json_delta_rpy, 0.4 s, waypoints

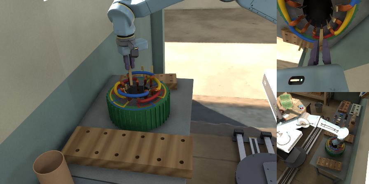R 714 152 190, 0 1 -100, 70 71 1, 10. Base. Camera 471 864 561, 24 -80 -55, -97 -24 -8

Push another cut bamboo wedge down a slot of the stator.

{"arm": {"position": {"x": 2.3, "y": -1.6, "z": -9.0}, "grip": 0.00}, "base": {"forward": 0.0, "left": 0.1, "turn_left": 0.0}}
